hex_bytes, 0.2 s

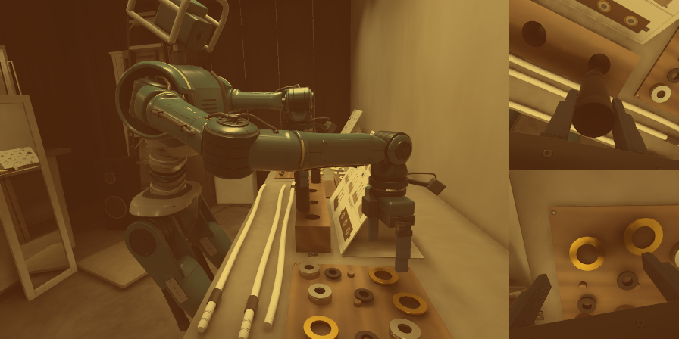R 246 310 546, 1 100 0, 4 0 -100, 110. L 114 213 762, 1 100 1, 3 1 -100, 39. Base. Camera 388, -2 23 97, 100 7 0

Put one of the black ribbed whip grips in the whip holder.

80080080080080080000086080D811800800800BC5800800800
